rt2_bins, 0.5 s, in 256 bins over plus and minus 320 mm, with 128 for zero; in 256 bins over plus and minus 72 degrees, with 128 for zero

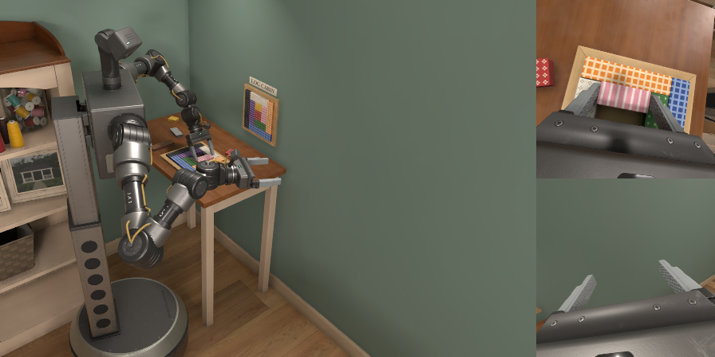R 468 -484 423, 100 -5 -7, -5 -100 -3, 110. L 459 287 45, 17 -49 -85, -94 -34 1, 88. Base. Camera -68 -1647 1224, 35 76 -54, 93 -37 7

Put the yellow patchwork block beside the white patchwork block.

0 128 128 128 128 128 128 0 128 127 127 128 127 128 28 128 128 128
